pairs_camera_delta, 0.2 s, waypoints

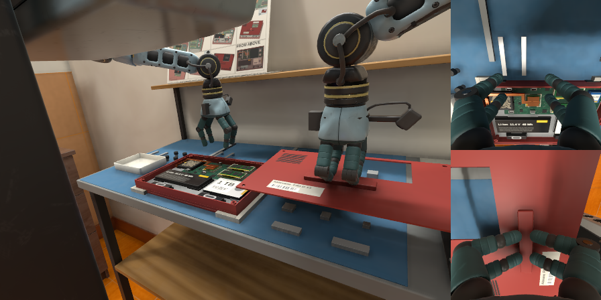R 194 57 404, 11 95 30, -57 31 -76, 9, tips 19 -13 108, 19 13 109, -19 13 109, -19 -13 109. L -21 -27 749, 11 95 30, 81 9 -58, 63, tips 19 37 131, 19 -42 132, -19 -40 131, -19 40 131. Base. Camera 1073, -11 -95 -30

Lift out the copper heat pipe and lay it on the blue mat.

R: position x=+0 y=-1 z=+0 rotation rx=+0.1 ry=+0.0 rz=+0.0 grip=-9 thumb thumb_x=+0 thumb_y=+16 thumb_z=-15 index index_x=+0 index_y=-22 index_z=-21 middle middle_x=+0 middle_y=-22 middle_z=-23 ring ring_x=+0 ring_y=+22 ring_z=-25 | L: position x=-16 y=+10 z=-29 rotation rx=-0.2 ry=+0.0 rz=+0.1 grip=-15 thumb thumb_x=+0 thumb_y=-5 thumb_z=+0 index index_x=+0 index_y=+11 index_z=+0 middle middle_x=+0 middle_y=+11 middle_z=+0 ring ring_x=+0 ring_y=-11 ring_z=+0 | base forward=+0 left=+0 turn_left=+0.0
